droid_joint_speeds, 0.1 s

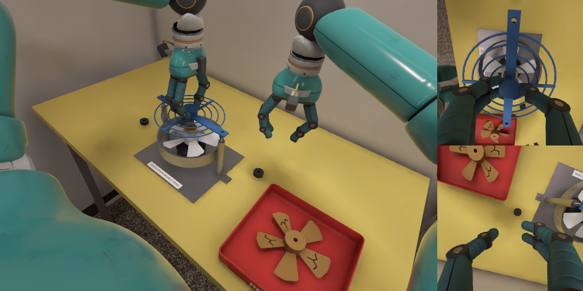R joints 133 33 -70 72 102 -102 -42, 527 41 158, 0 0 -100, -38 92 0, 38, tips 0 -28 146, 12 27 146, -12 27 147. L joints -2 139 46 107 -51 81 47, 443 245 165, 1 0 -100, 100 3 1, 26, tips 0 22 145, 12 -20 146, -12 -21 146. Torso joints 350. Base. Camera 111 -101 488, 58 44 -68, 65 -76 7

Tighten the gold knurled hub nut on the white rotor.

[0.00, 0.00, 0.00, 0.00, 0.00, 0.00, 0.00, 0.70, 0.000, 0.000, 0.000, 0.000, 0.000, 0.000, 0.000, 0.000, 0.000, -0.01, -0.01, -0.01, 0.02, -0.02, -0.03, 0.00, 0.91, 0.000, 0.000, 0.000, 0.000, 0.000, 0.000, 0.000, 0.000, 0.000, 0.000, 0.000, 0.000, 0.00]
